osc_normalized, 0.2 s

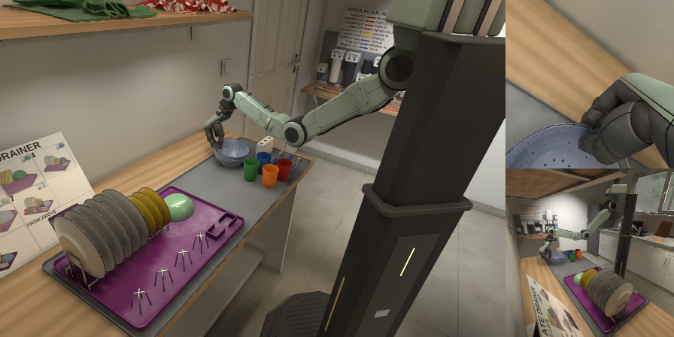R 596 428 64, -20 -21 -96, 67 68 -29, 0, tips 20 48 148, 30 64 149, 8 63 148, -13 49 74. Base. Camera -664 594 726, 83 -22 -52, -21 -97 9

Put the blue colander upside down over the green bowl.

[-0.011, 0.014, 0.153, 0.033, -0.062, -0.014, 1.00, 0.000, 0.000, 0.000, 0.000, 0.000, 0.000, 0.000, 0.000, 0.000, 0.000, 0.006, -0.017, 0.000, 0.000, 0.000]
